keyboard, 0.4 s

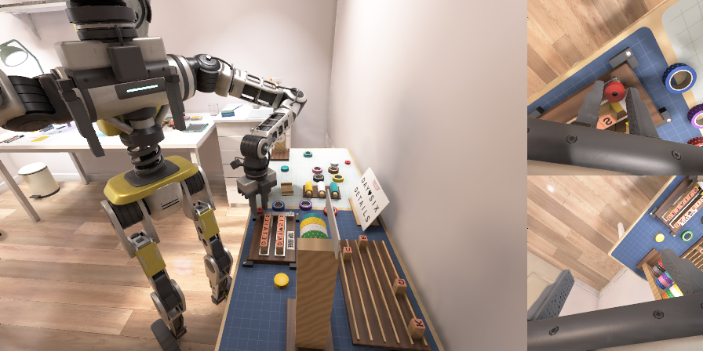R -186 116 336, 0 100 0, 70 0 71, 110. L -38 467 593, 0 100 0, 80 0 60, 29. Base. Camera 526, -3 51 86, 100 5 0

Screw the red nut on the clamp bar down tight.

L> f1 q44
